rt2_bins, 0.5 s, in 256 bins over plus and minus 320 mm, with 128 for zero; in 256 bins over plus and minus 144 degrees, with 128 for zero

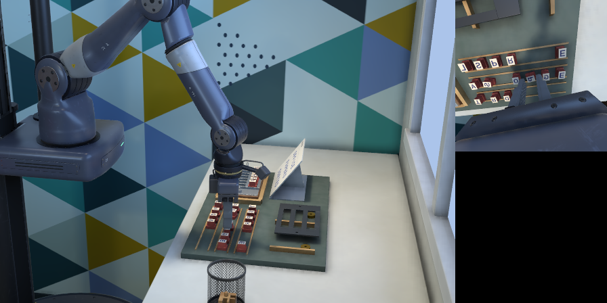R 508 -131 57, 0 0 -100, 16 -99 0, 23. Base. Camera 736 -1555 785, -15 92 -36, 99 17 2

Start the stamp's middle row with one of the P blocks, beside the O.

0 128 129 122 128 128 128 201 128 128 128
